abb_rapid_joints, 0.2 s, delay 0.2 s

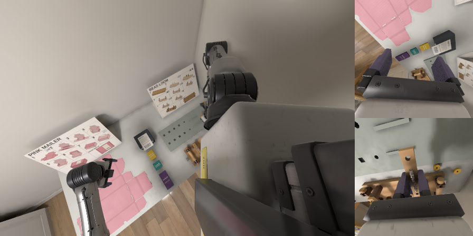R joints -10 69 -90 110 -15 -42 -27, -34 -384 114, 0 0 -100, -78 -63 0, 21. L joints 51 13 -69 87 51 -96 64, 497 4 328, 0 0 -100, 0 -100 0, 94. Torso joints 733. Base. Head -86 69. Camera 164 -56 976, 2 -36 -93, -100 -7 0
T_ROB_R: MoveAbsJ [-9.9,69.0,-90.0,109.7,-15.1,-41.6,-27.3], vmax, fine, tool0;
T_ROB_R: g_MoveTo 20.8;
T_ROB_L: MoveAbsJ [50.7,12.6,-68.9,86.6,51.0,-96.4,64.4], vmax, fine, tool0;
T_ROB_L: g_MoveTo 94.0;
Set_torso [733.2];
Set_base [0.0,0.0,0.0];
Set_head [-86.0,68.8];

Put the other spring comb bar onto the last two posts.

T_ROB_R: MoveAbsJ [-20.4,62.8,-91.6,115.5,-26.9,-55.9,-22.0], vmax, fine, tool0;
T_ROB_R: g_MoveTo 0.0;
